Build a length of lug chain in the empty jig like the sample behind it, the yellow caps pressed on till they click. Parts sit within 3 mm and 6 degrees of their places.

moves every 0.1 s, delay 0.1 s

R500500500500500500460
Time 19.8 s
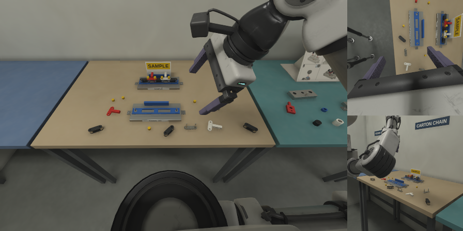C551 R512557315462589524484468593110e586558250

R504503504500498500460
R509507511499496500460
R514510517498488500460
R516512520498478499464e500514527
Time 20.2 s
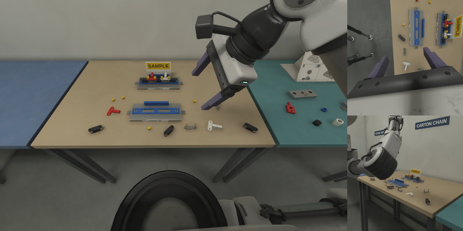C551 R516560319460590519475470592077e586562254

R517514521498472499500e498501521
R517513520497469498500e496485515
R517512519497469498500e494476514
R516512519498469498500e492473516
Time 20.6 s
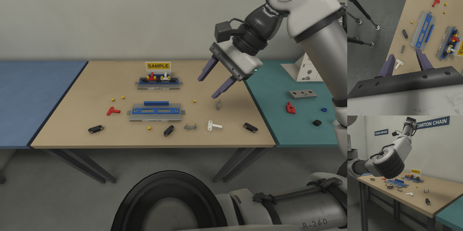C551 R523565328458591496437474573056e585558263

R516512520498468497500e489469519
R516511519498468496500e487472524
R517511519499468496500e487479526
R517512519499468496500e487485528
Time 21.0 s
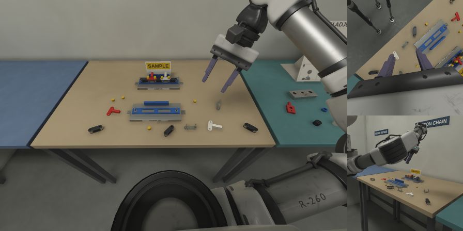C551 R530570337469592475409479537056e580547272

R516512519500468496500e485482525
R516511519500468496500e482475521
R517511519500468496500e481474518
R516511519501468496500e482479517
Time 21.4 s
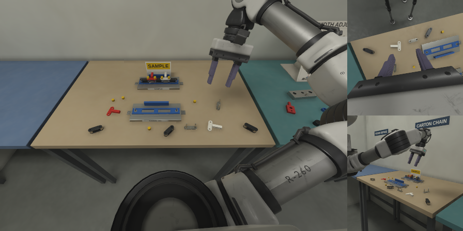C551 R537575345489592463402484491056e572538282

R516512519501468496500e485487516
R516513518501468496500e489495515
R516514518502468496500e494502512
R515515518502467496500e498506509
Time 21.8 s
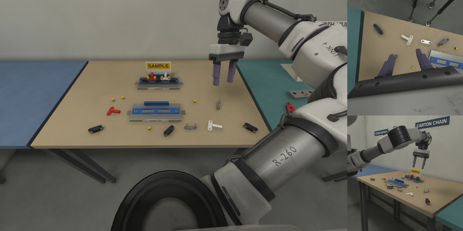C551 R544581353511593465416490447056e568535289

R514516517502467497500e501508506
R514517517503468497500e504509502
R514518516503468497500e506509498
R513520515503468498500e508509494
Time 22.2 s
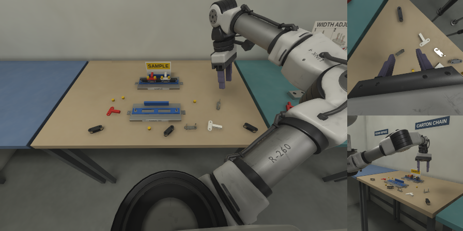C551 R550588361529593478450495413056e569539290

R511525513503470498500
R511530512503473499500
R508529509502481499500
R504524504501491500500
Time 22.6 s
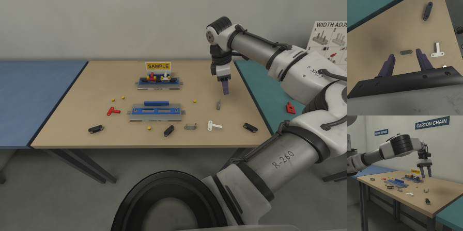C551 R554600366536593495487500401056e573545287

R501515501
hold
hold
hold
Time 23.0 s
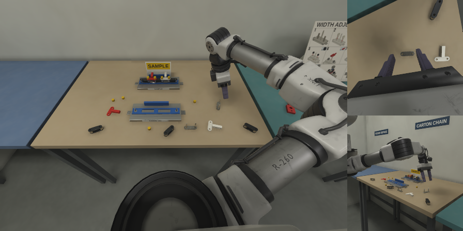C551 R554604366536593496489500401056e574548287

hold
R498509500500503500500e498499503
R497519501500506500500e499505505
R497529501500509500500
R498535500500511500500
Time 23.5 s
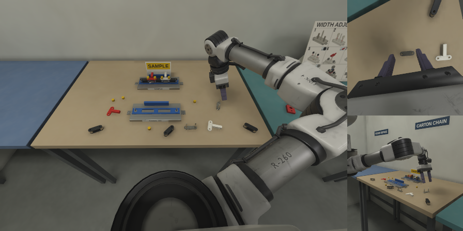C551 R553609366535593494483500401056e574550290

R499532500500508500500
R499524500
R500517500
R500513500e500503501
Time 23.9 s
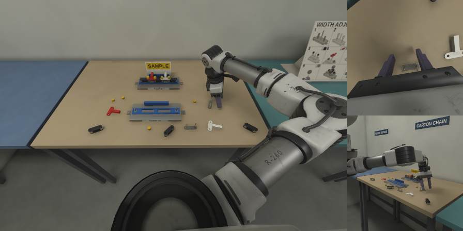C551 R553621366535593490474500403056e574557292

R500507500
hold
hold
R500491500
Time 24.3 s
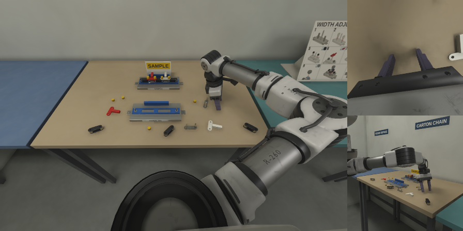C551 R553624366535593491474500403056e574556292

R500481500
R500471500
R500465499
R499468500e496483498
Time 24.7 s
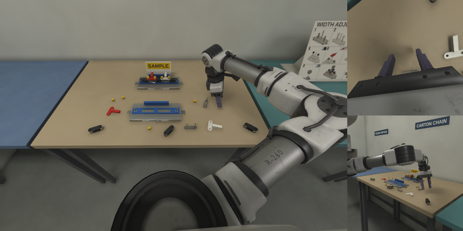C551 R553614366535593491474500403056e573552291

R500478500e496486499
R500494500
R500507500
R500514500
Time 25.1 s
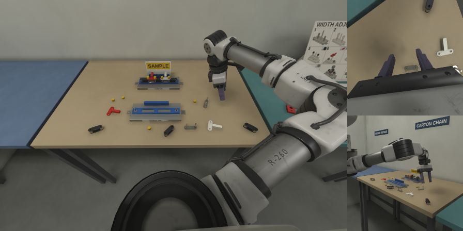C551 R553608366535593491474500403056e573549290

R500515500
R500510500
hold
hold
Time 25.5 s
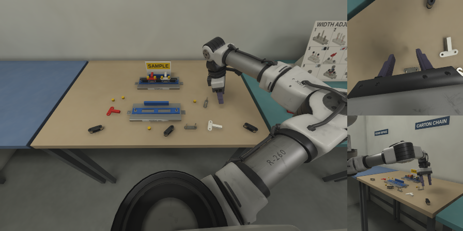C551 R553612366535593490474500403056e573551291

hold
R491500502500501500500
R481500504
R471502507500502500500
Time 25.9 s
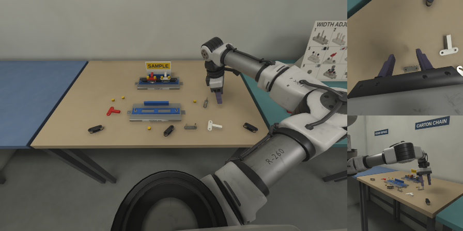C551 R549612367535593490473500404056e572551293

R466505508500503500500e487501521
R473509506e489502517
R483513504500501500500e494505511
R492518501
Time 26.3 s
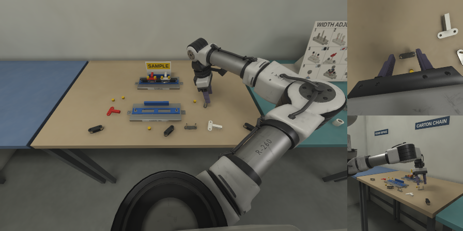C551 R538616369535593489470500405056e568553300

R498520501
R501517500
R500512500
R500506500
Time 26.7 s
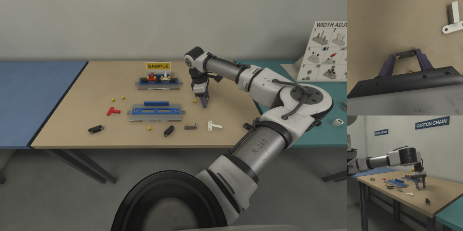C551 R537624369534593489470500405056e568557302

R500502500
hold
hold
R500500500500501500460
R500500500500501500460
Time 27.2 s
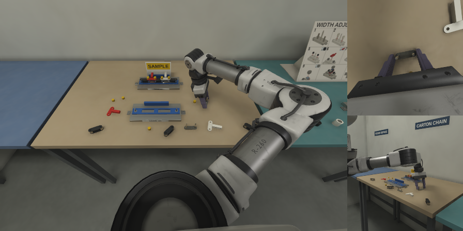C551 R537624369534593489470500405056e568558302

R500500500500500500460
hold
R500500500500500500460
R500500500500500500490
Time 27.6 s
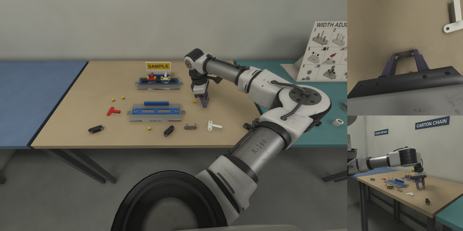C551 R537624369534593489470500405043e568558302

R500494500500500500490
R500484500500500500490
R496475499501494500500e499484495
R490469497501483501500e501479490
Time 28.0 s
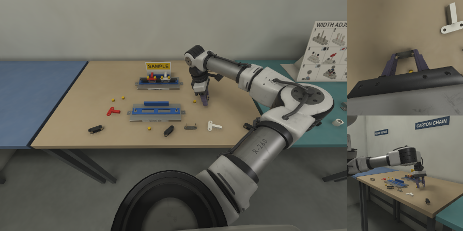C551 R536618369535593490473500404043e568554301

R482470495500475502500
R475478494500470502500
R471488493500468502500
R469493492500467502500e504498493
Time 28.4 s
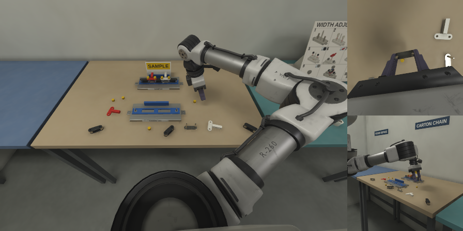C551 R527608367533594506515501401043e569549297

R468497492500467502500e504499494
R468499492500467503500e504503495
R468500492499468503500e504506497
R468500492499468502500e503507499
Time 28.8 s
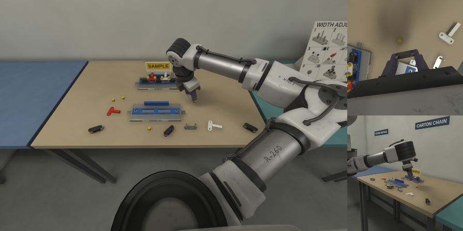C551 R513607363523595520560502420043e571550295

R468500492499467502500e502508501
R468501491498467502500e502510502
R468501491498467502500e500510504
R468502492498467502500e499511506
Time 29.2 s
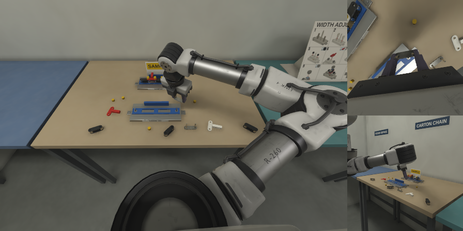C551 R499607359509596526591503458043e571554296

R468503492498469502500e498511508
R469505492498472501500e497511510
R474511493499478501500e496512510
R484519496499488501500e498513507
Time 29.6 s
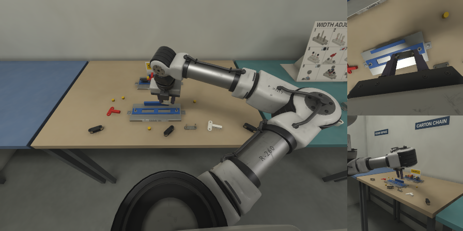C551 R487610355496597525600504498043e570559300

R493522498499495500500e500511504
R498519499
R500512500
R500506500
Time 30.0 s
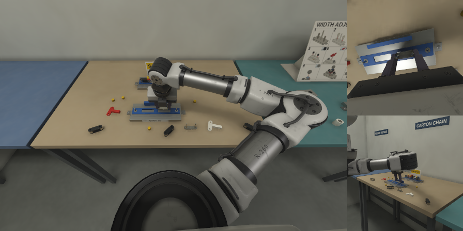C551 R485617355495597524600504503043e569562301

hold
hold
hold
R501500499500500501500
R502501497
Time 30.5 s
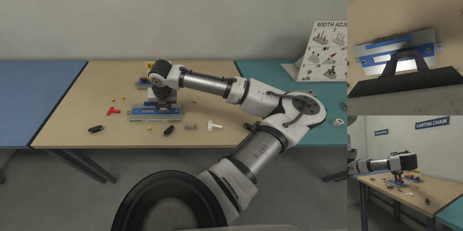C551 R485618355495597524600505503043e570563301

R501503497500500501500
R500504499
R501504500
hold
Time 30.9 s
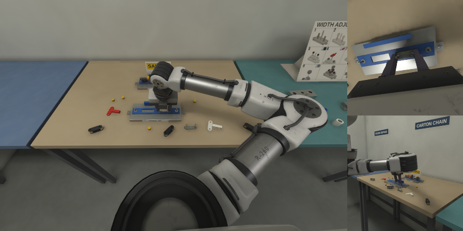C551 R485619354494597524600506503043e570564300

R501501501
R502501502
R502501502502500500500
R501501501504500499500
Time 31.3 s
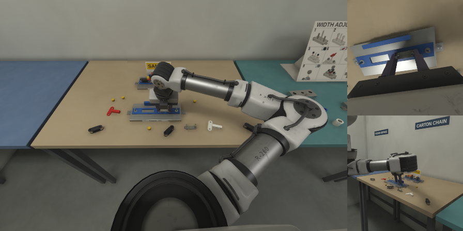C551 R486620354494597525600506503043e571564300

R500500500505500498500
R500500500506500498500
R500501499506500498500
R500501499505500498500
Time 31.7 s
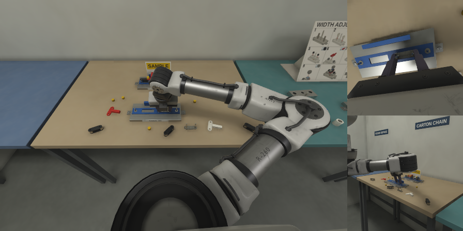C551 R486620354496594533600503503043e571564299

R500501499503500499500
hold
hold
hold
R500500500500500500513
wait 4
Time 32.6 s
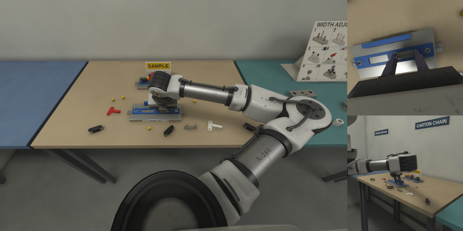C551 R486620354497593536600502503043e571564299

hold
hold
hold
hold
hold
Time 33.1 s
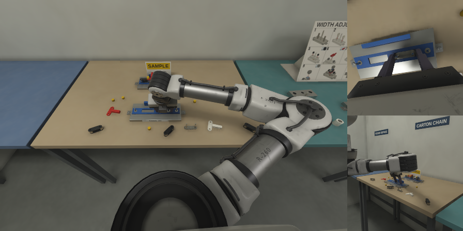C551 R486620354497593536600502503056e571564299

R499496500
R499488500
R500479500e499486498
R501472499
R507472495
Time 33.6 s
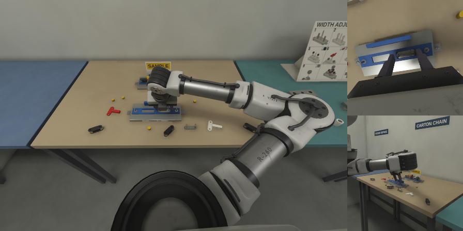C551 R486614354497593536600502503056e571559298

R517478488499500500500
R527485480497499500500
R535491474497499500500
R539497472497499500500
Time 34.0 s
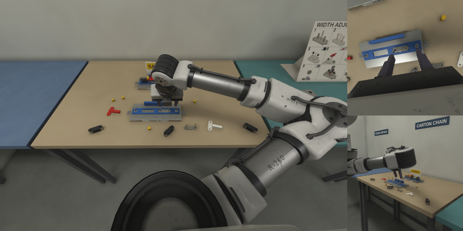C551 R494605348497594534600501504056e578559285

R539502472497499500500e520509448
R536507473497499499500
R532513476497499499500
R523516484
